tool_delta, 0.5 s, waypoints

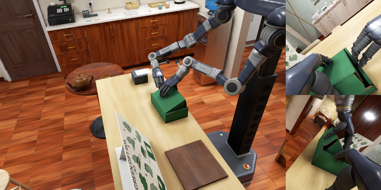R 75 851 1230, 6 91 -40, 16 -41 -90, 96, tips 15 -12 123, 21 100 126, 4 106 125, -12 107 122, -28 104 102. L 117 812 1104, -7 100 -2, 94 7 34, 96, tips 17 10 124, 22 -106 124, 5 -108 125, -13 -107 121, -28 -104 102. Base. Camera 914, -4 60 80, 100 7 0

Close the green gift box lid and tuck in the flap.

R501495508505501500489t500500500i500491502m500490501r500500500l500500500 L497542497501499499499t497500500i499501500m499506501r500500500l500500501 B500500500
